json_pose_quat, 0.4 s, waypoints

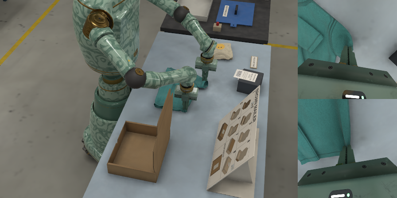R 484 -187 20, 0 0 -100, 100 8 0, 2. L 528 43 42, -1 -1 -100, 100 8 -1, 2. Base. Camera 807 -1626 1366, -25 71 -66, 94 33 -1
{"right": {"position": [0.484, -0.187, 0.020], "rotation": [0.001, -0.679, -0.735, -0.001], "gripper": 0.002}, "left": {"position": [0.528, 0.043, 0.042], "rotation": [0.001, 0.679, 0.734, -0.007], "gripper": 0.002}, "base": [0.000, 0.000, 0.000]}

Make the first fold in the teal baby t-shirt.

{"right": {"position": [0.479, -0.187, 0.028], "gripper": 0.000}, "left": {"position": [0.507, 0.041, 0.068], "rotation": [-0.001, 0.679, 0.734, -0.008], "gripper": 0.000}}
